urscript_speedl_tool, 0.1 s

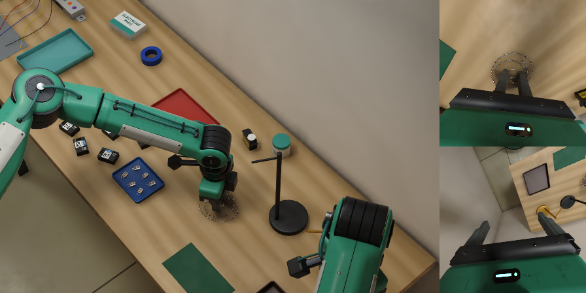R 160 1083 526, 0 100 0, -47 0 88, 110. L -59 1426 933, 1 100 -1, 30 0 95, 23. Camera 1438, -3 79 61, 100 4 0

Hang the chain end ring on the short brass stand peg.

speedl(in_tool([0.000, 0.001, 0.000, 0.00, 0.00, 0.00]), a=5) # right
rq_move(0) # right
speedl(in_tool([0.000, 0.001, -0.034, 0.00, 0.00, 0.00]), a=5) # left
rq_move(205) # left
